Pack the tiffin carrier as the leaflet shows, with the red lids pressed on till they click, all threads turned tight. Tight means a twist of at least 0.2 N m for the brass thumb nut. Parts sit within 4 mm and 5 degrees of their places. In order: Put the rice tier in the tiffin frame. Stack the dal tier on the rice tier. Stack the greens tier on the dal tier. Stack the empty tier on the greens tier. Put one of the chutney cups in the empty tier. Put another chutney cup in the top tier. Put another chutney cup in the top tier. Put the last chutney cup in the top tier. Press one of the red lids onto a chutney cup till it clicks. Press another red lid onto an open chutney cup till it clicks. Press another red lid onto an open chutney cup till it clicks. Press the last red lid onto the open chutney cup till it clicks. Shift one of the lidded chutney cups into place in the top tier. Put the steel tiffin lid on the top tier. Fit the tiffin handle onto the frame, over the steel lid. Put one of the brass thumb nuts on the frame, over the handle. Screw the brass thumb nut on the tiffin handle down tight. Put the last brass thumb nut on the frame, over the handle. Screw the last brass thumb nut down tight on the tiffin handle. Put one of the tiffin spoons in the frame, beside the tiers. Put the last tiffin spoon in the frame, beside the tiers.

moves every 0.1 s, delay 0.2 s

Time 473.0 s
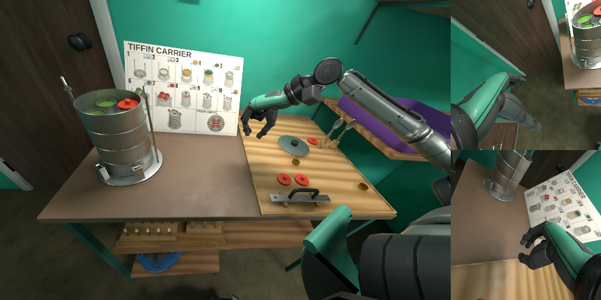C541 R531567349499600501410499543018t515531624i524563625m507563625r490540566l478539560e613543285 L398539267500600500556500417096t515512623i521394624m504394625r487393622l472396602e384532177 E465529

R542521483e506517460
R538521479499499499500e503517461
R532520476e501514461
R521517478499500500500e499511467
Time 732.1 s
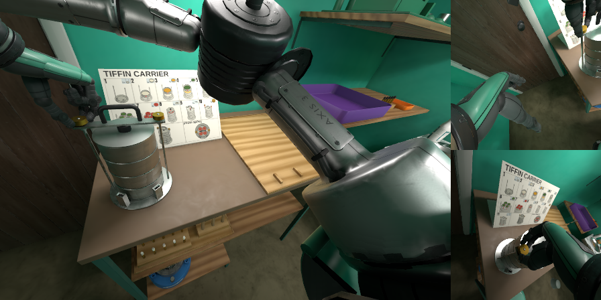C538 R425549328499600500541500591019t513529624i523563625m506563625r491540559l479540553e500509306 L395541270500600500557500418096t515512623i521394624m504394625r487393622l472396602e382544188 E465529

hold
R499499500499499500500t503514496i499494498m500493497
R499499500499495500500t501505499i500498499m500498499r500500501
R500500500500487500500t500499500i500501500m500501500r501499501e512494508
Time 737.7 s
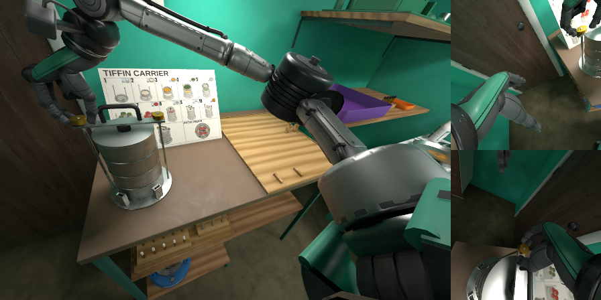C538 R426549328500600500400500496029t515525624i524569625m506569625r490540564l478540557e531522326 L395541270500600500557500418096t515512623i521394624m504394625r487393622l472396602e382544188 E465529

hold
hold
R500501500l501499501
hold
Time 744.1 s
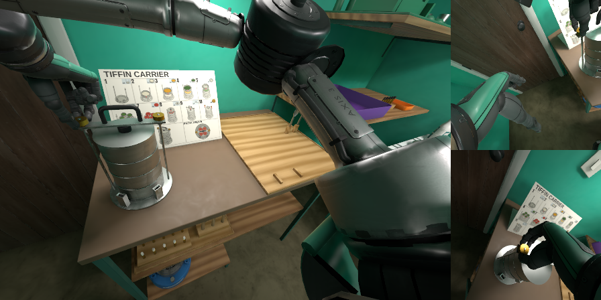C538 R425549328500600500493500600017t515531624i525562625m506564625r490540560l479539555e512505313 L395541271500600500557500418096t515512623i521394624m504394625r487393622l472396602e382544188 E465529

R500500499501521500500t504525490i498487495m500487494
Rt505526490m500486494r500501499l500501498
hold
Rt504519494i498491497m499490496r499501499
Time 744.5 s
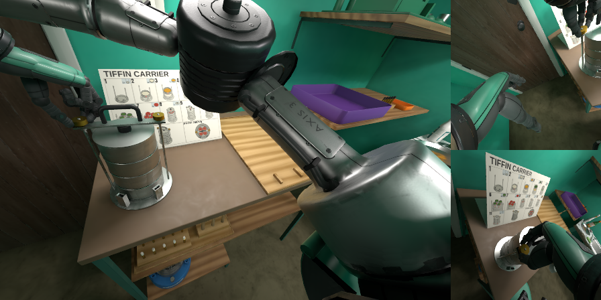C538 R425549328500600501551500586017t514531624i524562625m506564625r490541557l479540552e497510303 L395541270500600500557500418096t515512623i521394624m504394625r487393622l472396602e382544188 E465529

Rt503518494r499501499l500501499
R500499499499498500500t502514496i498493498m499492497
R500499499499494500500t501505499i499497499m500497499r501500500
R500500499500487500500t500499500i501500500m501500500l500499501
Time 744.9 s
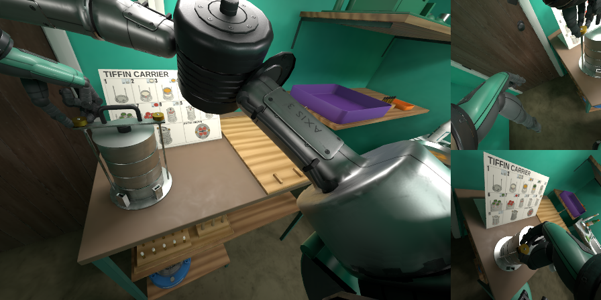C538 R425549328500600500550500586017t515531624i524562625m506565625r490542556l478542551e497510303 L395541271500600500557500418096t515512623i521394624m504394625r487393622l472396602e382544188 E465529

R501500500500470500500t500499500i500501500m501501500
R501500500500454501500t500498500i500501500m501502500e540492528
R502500500499446501500t500498500i500502500m500502500
R502499500499445501500t499496500i500504500m500504500
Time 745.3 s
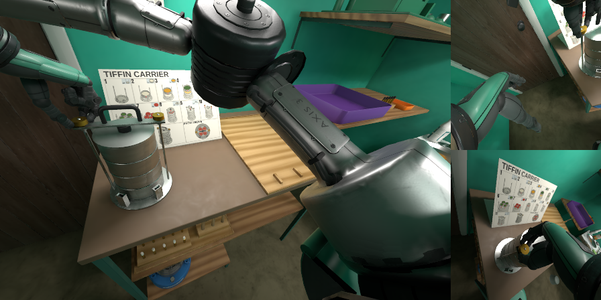C538 R425549328500600500529500596021t515529624i525564626m507566626r491542556l478541551e502509308 L395541271500600500557500418096t515512623i521394624m504394625r487393622l472396602e382544188 E465529

R501499500500445501500i500503499e545511525
R501499500500445501500m500502500r500499502l501500501
R501500500499445501500t500499500i499501500m500499500r499499504l501499504
R501499501499446501500l501499503e523522513
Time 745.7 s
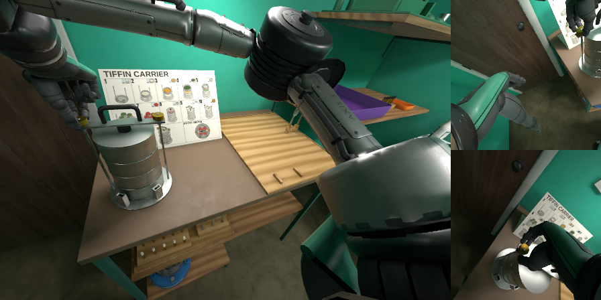C538 R425549328500600500451500587028t515526624i525568625m507570626r491542556l478541551e522510320 L395541270500600500557500418096t515512623i521394624m504394625r487393622l472396602e382544188 E465529

R501499502499446501500r499499506l500499506
R501499501499449501500m499500500l500499504
R500501501499468501500r500500504l500499504
R499500501499488501500r500500502
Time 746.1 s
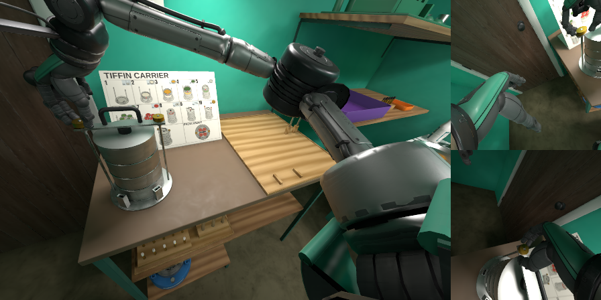C538 R425550328501600500403501524029t514525624i524569625m507569626r490541561l479540555e531520326 L395542271500600500557500418096t515512623i521394624m504394625r487393622l472396602e382545187 E465529

Rr500500502
hold
hold
hold
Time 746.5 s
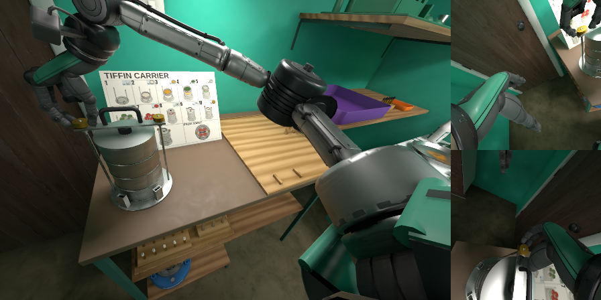C538 R425550328500600500400500495029t514525624i524569625m506569626r490540565l478539559e530524327 L395542271500600500557500418096t515512623i521394624m504394625r487393622l472396602e382545187 E465529

R501500500500501500500t501505500i500495500m500494500
R501500500500503500500
R501499500500507500500t500505500i500495500m500494500
R501500500501513500500t500504500i500499500m500499499
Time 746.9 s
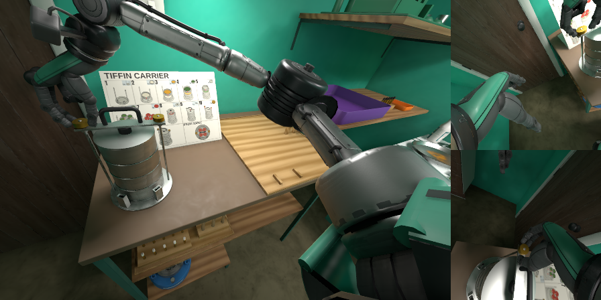C538 R425550328500600499400500497023t515528624i524566626m506566626r490540566l478539559e531524327 L395542271500600500557500418096t515512623i521394624m504394625r487393622l472396602e382545187 E465529

R501500499501529499500t500505499i499496499m500496498e505485498
R501500499500545499500t502515495i498491497m500491496r500500498l501501498
R499500499500553499500t504524491i498486495m500485494r500500497e490474490
R499500500500555499500t504526490i498485495m499484494l501501497
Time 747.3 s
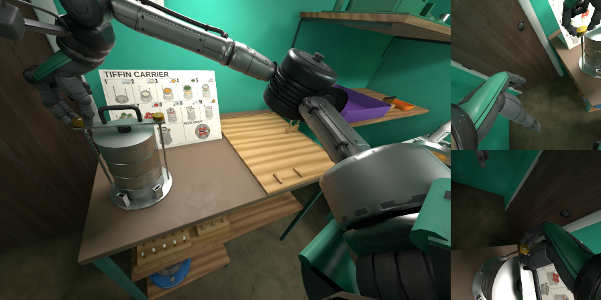C538 R426549328500600500404500528020t514530624i524565626m506566626r490540566l478539559e532520326 L395541270500600500557500418096t515512623i521394624m504394625r487393622l472396602e382544188 E465529

R500500499500555500500i498485495r500500497e467477482
R499500499501555499500t504526490r500500497l501500498
R499500500501556499500l500500498
R499499500500556499500r500500497l500500498e453494471
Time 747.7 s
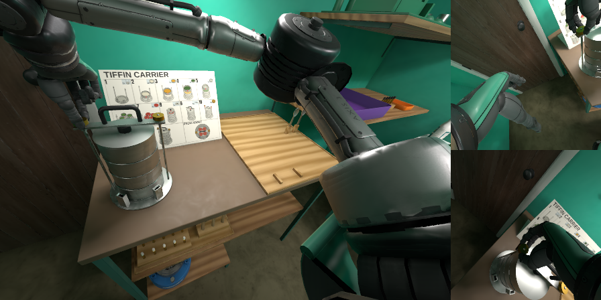C538 R425549328500600500463500593017t515531624i525564625m505563625r490540562l479540556e519509318 L395542271500600500557500418096t515512623i521394624m504394625r487393622l472396602e382544188 E465529

R499499500500555499500
R498499500500551499500t504527489m500488495r500501497l500501498
R499500499500532499500
R500500499500512500500
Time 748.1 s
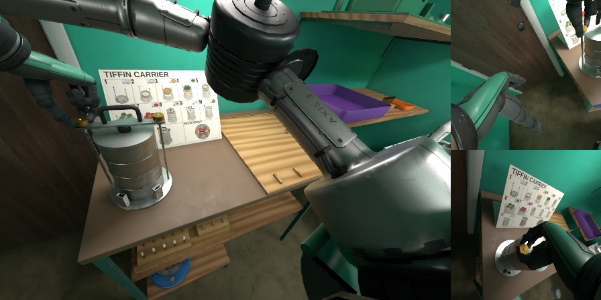C538 R425549328500600500541500591017t514530624i524563625m505563625r490540559l479540554e500509306 L395542271500600500557500418096t515512623i521394624m504394625r487393622l472396602e382544188 E465529

Rr500501498l500501498
hold
hold
Rr500501499
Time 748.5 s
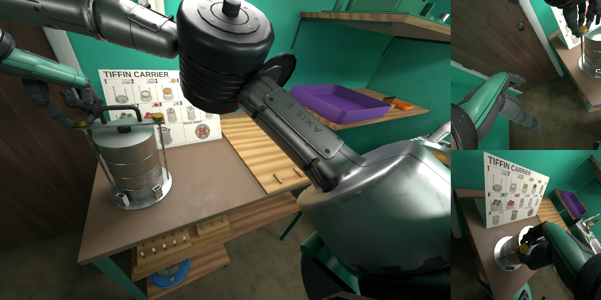C538 R425549328500600500550500587017t515531624i525563625m505563625r490542556l478542551e497510304 L395542271500600500557500418096t515512623i521394624m504394625r487393622l472396602e382544188 E465529

R500499500500497500500t502514496i498493498m500493497r500501500
R500499500500492500500t500499500i500499500m500499500r500500501
R500499500500479500500i500501500m500501500r500499501e518492512
R501500500499461500500t499499500i500501500m500502500r500499500
R502500499499449500500t500499500i500502500m500502500
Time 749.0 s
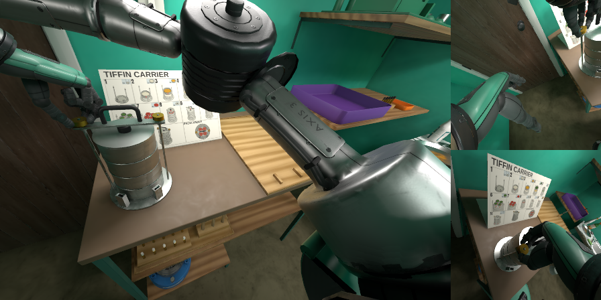C538 R425549328500600500545500589019t515530624i524564625m505563626r490542556l478542551e498510305 L395542271500600500557500418096t515512623i521394624m504394625r487393622l472396602e382544188 E465529

R502499499500446501500t500498500i500502500m500503500e548500529
R501499499500445501500t500496500i500504500m500504500
R501499499499445501500i500502500e543513523
R501500500499445501500t500498500r500500503l500500502
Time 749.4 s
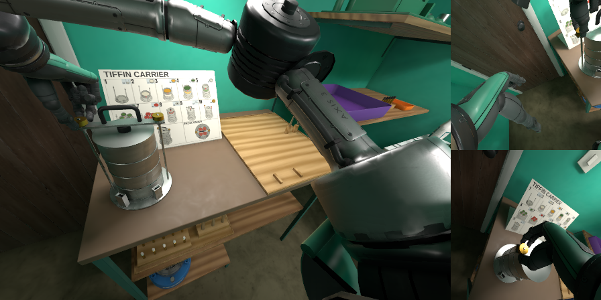C538 R425549328500600500480500598023t515528624i524566626m505566626r490541556l478542551e515508316 L395542271500600500557500418096t515512623i521394624m504394625r487393622l472396602e382544188 E465529

R502500501499445501500r500499504l500499503
R501500501499445501500e518525512
R501499502499446501500
R500499501499458501500r500500502l500500502
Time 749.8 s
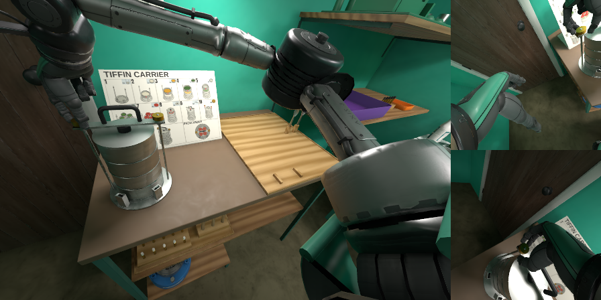C538 R426549328501600500409501542029t515525624i524569626m505569626r490541559l478541553e532518325 L395542271500600500557500418096t515512623i521394624m504394625r487393622l472396602e382544188 E465529

R499500500499479501500
R500500500
Rm501500500r500500502l501500501
Ri499500500l500500502
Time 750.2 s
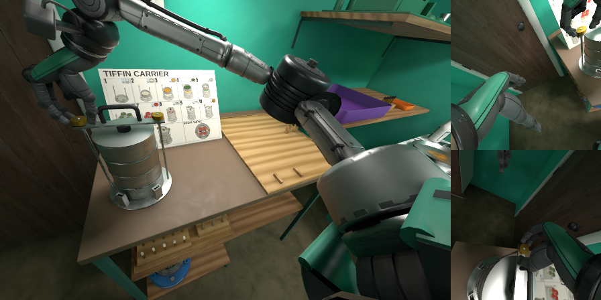C538 R426549328500600500400500495029t515525624i524569626m505569626r490540561l478541555e531523326 L395541270500600500557500418096t515512623i521394624m504394625r487393622l472396602e382544188 E465529

R500500500500500500500r500500502
Rr500500502
Rt500505500i500494500m500494500r500500503l501498503
R500500500500502500500
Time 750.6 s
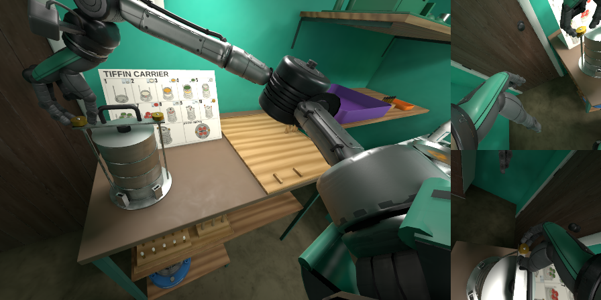C538 R426549328500600500400500495029t515525624i524569626m506569626r490540564l478541557e531523326 L395541270500600500557500418096t515512623i521394624m504394625r487393622l472396602e382544188 E465529

R500500500500505500500i500494499m500497499l501499502
R501500501500508500500t500504500i500499499m500500499
R501500500500518499500t500499500i500499500m500498499e505488498
R501500500500536499500t501508498i499494499m500492498r500500499l500500499
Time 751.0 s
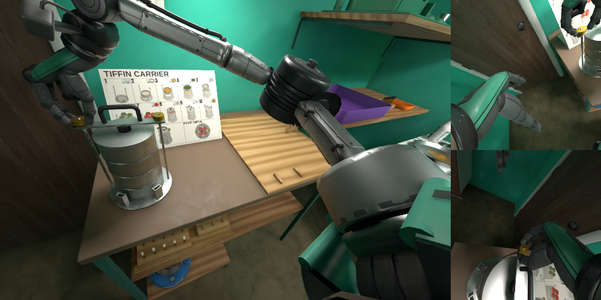C538 R426549328500600500400500502021t515529624i524564625m506567626r491540566l479539560e531523326 L395541270500600500557500418096t515512623i521394624m504394625r487393622l472396602e382544188 E465529

R500500499501550499500t502518494i498488497m499487496r500500497l500500497
R500500499501554499500t503527490i497484495m499484494l501500497
R500500500500555500500r500500497e473475484
R500500500500556500500m500485494r500500497l501501497
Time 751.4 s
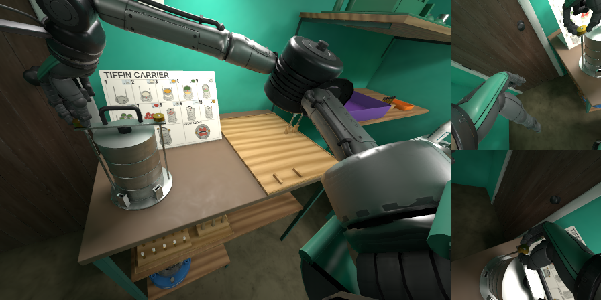C538 R425549328500600500421500561017t514531624i524563626m506565626r491540564l479539557e529514324 L395542271500600500557500418096t515512623i521394624m504394625r487393622l472396602e382545188 E465529

R500500500501556499500t503523491i498487495m500487494
R500500500501555499500t503519493i498489496m500489495r499500497e454490473
R500500500500555499500t504518494i498490497m500489496r499500497l500500498
R500500500500555499500t505520494l500500498
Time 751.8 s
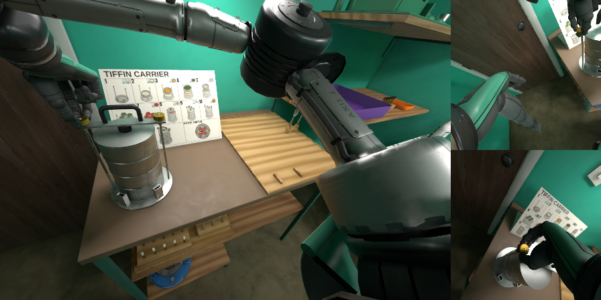C538 R425549328499600500491500600017t512531624i525561625m506564625r491540561l479540555e513507314 L395541271500600500557500418096t515512623i521394624m504394625r487393622l472396602e382544188 E465529

R500500499500545499500t507523492i497489497m500487495r500501497l500500498
R501499500500488500500t509524491i497489496m499486494l500501498e512497507
Rt512524492m499485494
R504499500500487501500t512524491r500501499
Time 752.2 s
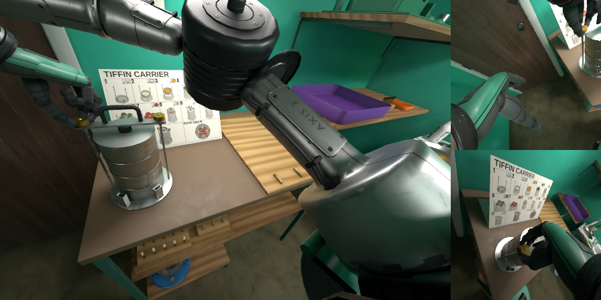C538 R425549328500600500544500590017t508532623i524561625m507566626r490540558l479540552e499509304 L395542271500600500557500418096t515512623i521394624m504394625r487393622l472396602e382544188 E465529

hold
hold
R501499499500494500500t505517494i498491497m499491496r500501499
R501500499500487500500t501505499i499497499m500497499r500500499
